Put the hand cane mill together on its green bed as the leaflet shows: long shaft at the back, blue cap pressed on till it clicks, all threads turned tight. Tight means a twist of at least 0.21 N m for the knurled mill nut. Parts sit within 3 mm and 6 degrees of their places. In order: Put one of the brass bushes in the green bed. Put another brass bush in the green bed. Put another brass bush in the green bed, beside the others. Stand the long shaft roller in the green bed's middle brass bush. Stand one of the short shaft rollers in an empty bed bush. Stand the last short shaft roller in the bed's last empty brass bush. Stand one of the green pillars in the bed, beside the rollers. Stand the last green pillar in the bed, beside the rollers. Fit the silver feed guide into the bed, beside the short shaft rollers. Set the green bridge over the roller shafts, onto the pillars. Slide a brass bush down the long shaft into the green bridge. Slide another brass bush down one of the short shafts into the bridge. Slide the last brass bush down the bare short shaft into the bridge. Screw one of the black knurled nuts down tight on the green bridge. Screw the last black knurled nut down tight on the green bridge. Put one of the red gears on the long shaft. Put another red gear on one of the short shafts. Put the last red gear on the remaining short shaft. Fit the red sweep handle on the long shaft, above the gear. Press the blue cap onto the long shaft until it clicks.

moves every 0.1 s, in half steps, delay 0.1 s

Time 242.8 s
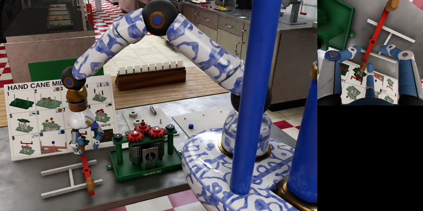C526 R435645456502600500403502475050t500468646i529517647m471517646e502533448

R489584498
R497556499
R501524502
hold
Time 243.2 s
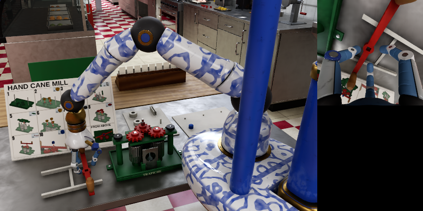C526 R433661456501600500405501468050t500467646i529517647m471517646e494545450

hold
hold
R501512497500496500500
R502526496500492500500t500502500i498499500m502499500
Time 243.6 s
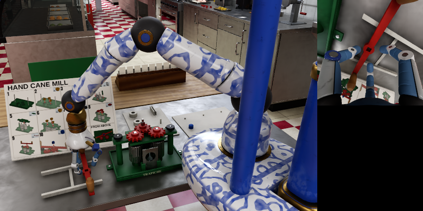C526 R433661456500600500405500467050t500467646i529517647m471517646e494545450

R501530497t500508500i493496500m507496500
R502526499t500512500i490494500m510494500
R503514501t500512500i489494500m510494500
Rt500498500i490494500m510494500
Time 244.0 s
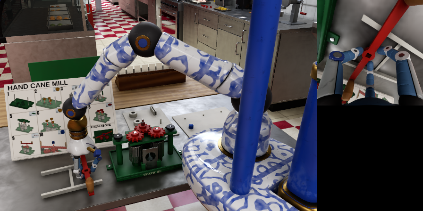C526 R433667455500600500407500465037t500474647i523513647m477513647e492548450

Rt500509495i489493494m510493494
R500502500t500521489i480486485m520486485
Rt500530483i474482478m525483479
Rt500529484i477483481m522484483
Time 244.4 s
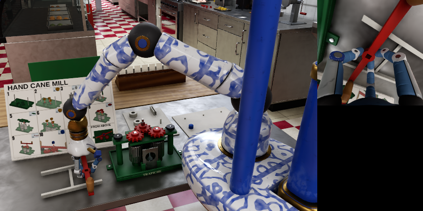C526 R433668455500600500407500464024t500476646i515511645m486510644e492548450

Ri478482483m520484485
Rt500528485i479481483
Rt500527485m519483485
hold
Ri480480483
hold
R500496500i481480483m518482485
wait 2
